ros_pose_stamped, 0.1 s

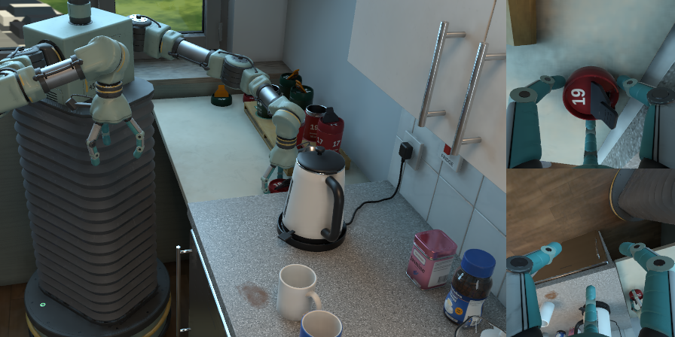R 437 -301 1125, 0 0 -100, 0 100 0, 96, tips 0 -57 147, 48 28 147, -48 28 147. L 654 170 870, 0 0 -100, 100 9 0, 85, tips 0 52 147, 44 -25 146, -42 -24 146. Base. Camera 1348 -1183 1827, -44 74 -51, 84 54 6
right_pose: {position: {x: 0.4366, y: -0.3012, z: 1.1251}, orientation: {x: 0.000, y: -1.000, z: -0.001, w: 0.001}}
right_gripper: {position: 0.0962}
right_thumb: {thumb_x: 0.0000, thumb_y: -0.0566, thumb_z: 0.1469}
right_index: {index_x: 0.0483, index_y: 0.0281, index_z: 0.1467}
right_middle: {middle_x: -0.0483, middle_y: 0.0281, middle_z: 0.1467}
left_pose: {position: {x: 0.6540, y: 0.1704, z: 0.8703}, orientation: {x: -0.676, y: -0.737, z: 0.000, w: 0.003}}
left_gripper: {position: 0.0848}
left_thumb: {thumb_x: 0.0000, thumb_y: 0.0520, thumb_z: 0.1466}
left_index: {index_x: 0.0436, index_y: -0.0250, index_z: 0.1464}
left_middle: {middle_x: -0.0424, middle_y: -0.0243, middle_z: 0.1463}
base: {forward: 0.0000, left: 0.0000, turn_left: 0.000}

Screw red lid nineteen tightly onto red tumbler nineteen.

right_pose: {position: {x: 0.4368, y: -0.3012, z: 1.1250}, orientation: {x: 0.000, y: -1.000, z: -0.001, w: 0.001}}
right_gripper: {position: 0.0968}
right_thumb: {thumb_x: 0.0000, thumb_y: -0.0564, thumb_z: 0.1470}
right_index: {index_x: 0.0486, index_y: 0.0283, index_z: 0.1467}
right_middle: {middle_x: -0.0486, middle_y: 0.0283, middle_z: 0.1467}
left_pose: {position: {x: 0.6540, y: 0.1703, z: 0.8689}, orientation: {x: -0.676, y: -0.736, z: 0.000, w: 0.002}}
left_gripper: {position: 0.0804}
left_thumb: {thumb_x: 0.0000, thumb_y: 0.0470, thumb_z: 0.1466}
left_index: {index_x: 0.0446, index_y: -0.0260, index_z: 0.1464}
left_middle: {middle_x: -0.0384, middle_y: -0.0223, middle_z: 0.1463}
base: {forward: 0.0001, left: 0.0000, turn_left: -0.001}
